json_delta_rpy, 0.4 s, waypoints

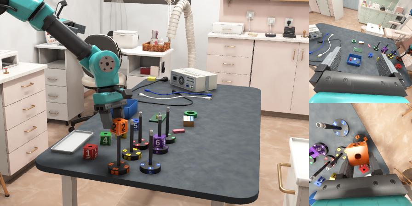R 611 -595 158, 12 -20 -97, -83 -55 1, 40. L 574 18 383, 88 -41 -22, -43 -90 -2, 94. Camera 393 -1702 563, 29 91 -29, 96 -29 3

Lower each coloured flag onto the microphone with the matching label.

{"right": {"position": {"x": 0.0, "y": 0.3, "z": -53.6}, "grip": 0.00}}
